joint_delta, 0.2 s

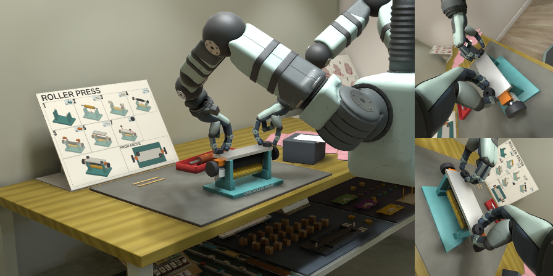R joints 147 14 39 126 31 8 -6, 462 -69 131, 0 0 -100, 95 30 0, 27, tips 13 20 104, 20 59 105, 5 60 105, -9 34 50. L joints 130 21 31 89 -1 -46 -84, 515 76 131, -1 0 -100, 2 100 0, 26, tips 14 -21 104, 20 -59 105, 5 -60 105, -8 -35 48. Torso joints 670. Base. Camera -460 1219 493, 65 -73 -22, -75 -66 -2

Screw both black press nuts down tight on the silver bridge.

R479588443461342407152501t500499501i500500500m500501500r500500502 L552534516628584723685499t500500500i500500500m500500500r500500501 B500500500
